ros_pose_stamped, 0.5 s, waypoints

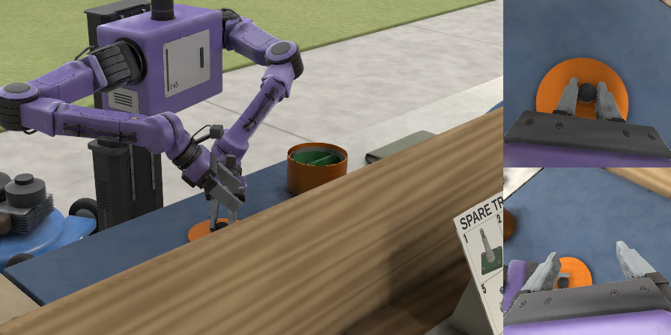R 527 -345 157, 59 41 -69, 58 -81 2, 94. L 454 -294 32, 36 -68 -64, -88 -47 -1, 31. Base. Camera 1401 -1577 902, -51 76 -41, 83 56 0
right_pose: {position: {x: 0.5269, y: -0.3455, z: 0.1573}, orientation: {x: -0.874, y: -0.286, z: -0.376, w: 0.113}}
right_gripper: {position: 0.0940}
left_pose: {position: {x: 0.4538, y: -0.2935, z: 0.0324}, orientation: {x: 0.776, y: -0.468, z: 0.364, w: 0.216}}
left_gripper: {position: 0.0314}
base: {forward: 0.0000, left: 0.0000, turn_left: 0.000}

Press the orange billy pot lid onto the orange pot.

right_pose: {position: {x: 0.5271, y: -0.3452, z: 0.1575}, orientation: {x: -0.874, y: -0.286, z: -0.375, w: 0.113}}
left_pose: {position: {x: 0.4549, y: -0.2835, z: 0.0606}, orientation: {x: 0.776, y: -0.468, z: 0.364, w: 0.216}}
left_gripper: {position: 0.0004}
base: {forward: 0.0001, left: 0.0000, turn_left: 0.000}
